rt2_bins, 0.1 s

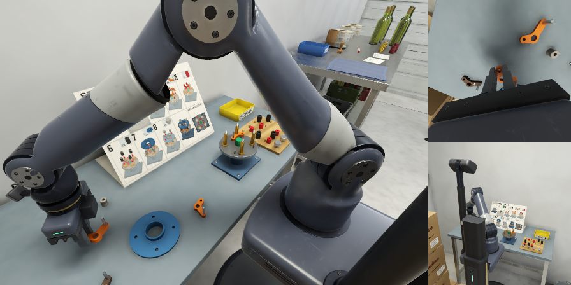R 416 403 854, 0 1 -100, 81 -59 0, 15. Base. Camera 43 424 1314, 51 -62 -60, -76 -65 3

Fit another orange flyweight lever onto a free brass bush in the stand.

0 125 112 135 128 128 127 255 128 128 128
